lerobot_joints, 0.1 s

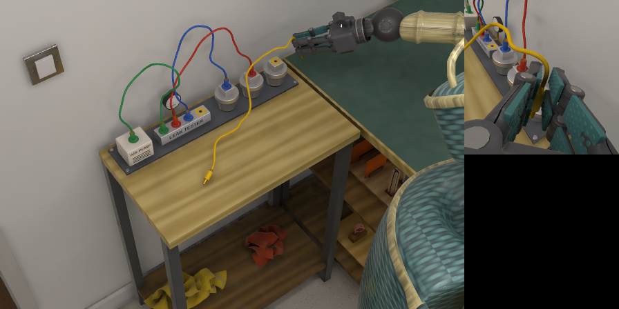R joints 92 47 80 101 124 16 -34, 854 -25 171, 42 83 -37, 89 -46 -4, 12. Torso joints 575. Camera -449 558 1389, 62 -18 -76, -31 -95 -2
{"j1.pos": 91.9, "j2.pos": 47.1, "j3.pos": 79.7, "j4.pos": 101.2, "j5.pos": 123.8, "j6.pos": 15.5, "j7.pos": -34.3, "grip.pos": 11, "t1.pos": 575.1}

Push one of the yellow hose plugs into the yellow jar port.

{"j1.pos": 89.8, "j2.pos": 46.6, "j3.pos": 78.3, "j4.pos": 102.5, "j5.pos": 121.7, "j6.pos": 2.2, "j7.pos": -33.1, "grip.pos": 0, "t1.pos": 575.0}
